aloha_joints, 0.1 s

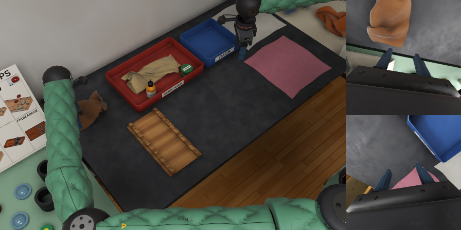R joints 91 44 -92 109 90 -87 11, 737 -146 130, 0 1 -100, 82 -57 -1, 66. L joints 83 56 -85 80 86 -87 -66, 881 509 81, 0 0 -100, -100 -1 0, 58. Torso joints 670. Base. Camera 106 683 1091, 46 -37 -81, -62 -78 0
[1.442, 0.985, -1.489, 1.398, 1.500, -1.524, -1.154, 0.53, 1.583, 0.762, -1.612, 1.910, 1.564, -1.526, 0.187, 0.60, 0.670, 0.000, 0.000, 0.000]

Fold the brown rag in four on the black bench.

[1.430, 0.984, -1.488, 1.396, 1.490, -1.504, -1.154, 0.46, 1.583, 0.762, -1.612, 1.910, 1.564, -1.526, 0.187, 0.60, 0.670, 0.000, 0.000, 0.000]
